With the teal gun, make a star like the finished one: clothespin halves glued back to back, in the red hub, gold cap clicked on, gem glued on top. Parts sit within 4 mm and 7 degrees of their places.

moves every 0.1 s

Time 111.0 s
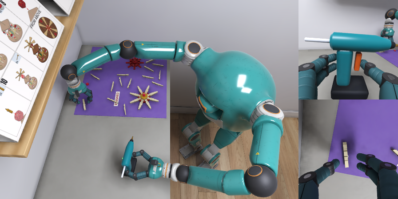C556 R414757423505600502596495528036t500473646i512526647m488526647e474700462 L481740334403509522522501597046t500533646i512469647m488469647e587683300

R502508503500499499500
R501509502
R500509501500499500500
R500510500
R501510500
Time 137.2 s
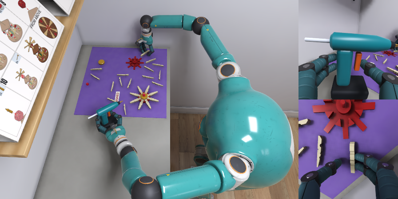C556 R497763521500600500429500571027t500477645i512522647m488522647e570699506 L450740389448509585585501553046t500533646i512469647m488469647e500682291

R504490497t500504499i500496499m500496499
R503487500t500501500i500499500m500499500
R501485503t500504499i500497499m500497499
R499486505t500500501i500499500m500500501
R499492503t500503499i500497499m500497499
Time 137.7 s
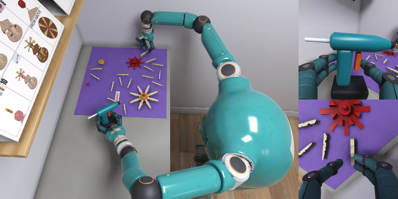C556 R497756522499600500429500571021t500480645i512519646m488519647e571697506 L450740389448509585585501553046t500533646i512469647m488469647e500682291

Rt500499500i500500501m500500501
hold
Rt500499501
R499501500t500498501i500502500m500501500e499505500
R494507498
R490511497t500499500
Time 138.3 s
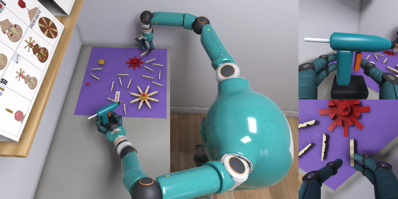C556 R496758522500600500429500571023t500479646i512520647m488520647e570699506 L450741389448509585585500553046t500533646i512469647m488469647e500684290

R490510498500501500500
R495513499m500501500
R498512500
R500509499
R502504497
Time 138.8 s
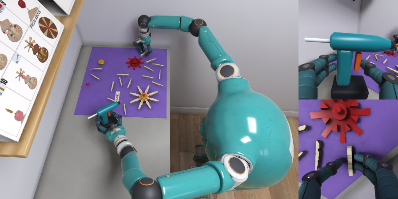C556 R493764521500600500430500571025t500479646i512521647m488521647e567701505 L450740389448509585585501553046t500533646i512469647m488469647e500683290

R504500496
R505498495
R505497495
R504497496
R503495497t500501500i500498500m500498500
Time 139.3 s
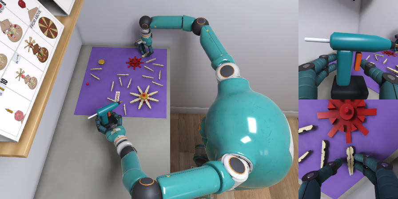C556 R496763519500600500430500571025t500479646i512521647m488521647e570700506 L450740389448509585585501553046t500533646i512469647m488469647e500683290

R503490500
R502485503
R502485507
R502489508
R501495505
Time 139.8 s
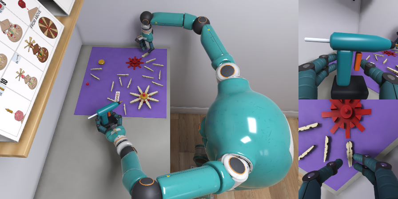C556 R497757521500600500430500571022t500480645i512519647m488519647e570698506 L450740389448509585585501553046t500533646i512469647m488469647e500683290

hold
hold
R501507501
R501514501
R500516501
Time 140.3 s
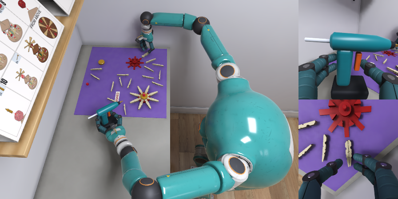C556 R497758522500600500430500571022t500480645i512519647m488519647e570699506 L450740389448509585585501553046t500533646i512469647m488469647e500683290

R500513501
R500511501
R500509500501500500500t500504500i500495500m500495500
R500506500t500505500i500494500m500494500
R500504500t500505500i500494500m500494500
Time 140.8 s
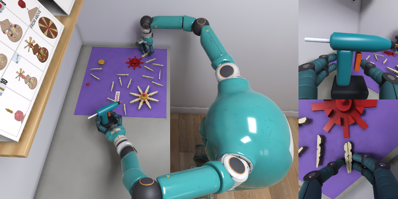C556 R497764522500600501430500571017t500482646i512516647m488516647e570700506 L450740389448509585585501553046t500533646i512469647m488469647e500683290

Rt500505500i500494500m500494500
R500503501t500506500i500494500m500494500
Rt500501500i500494500m500494500
Rt500503499i500497499m500498499
Rt500507497i500496497m500496497
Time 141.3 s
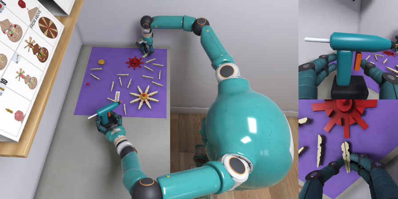C556 R497764522500600501430500571011t500482646i512511648m488510648e570700506 L450740389448509585585501553046t500533646i512469647m488469647e500683290

Rt500510496i500495497m500495497
hold
Ri500495498
hold
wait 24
R499501502
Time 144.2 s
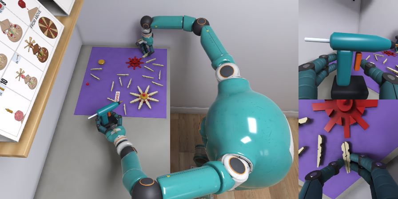C556 R497764522500600500430500571010t500483646i512511647m488510646e570701506 L450740389448509585585501553046t500533646i512469647m488469647e500683290

R499499502
R500494501
R500489499t500510496
R495489495
R490492492500501500500
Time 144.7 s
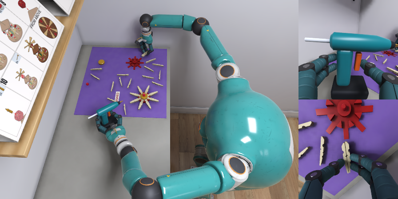C556 R496761521500600501430499571009t500484645i512511647m488511647e570700506 L450740389448509585585501553046t500533646i512469647m488469647e500683290

R488497490t500509497i500494498
R489499490500501500500
R494499494500501500500
R498500498
hold
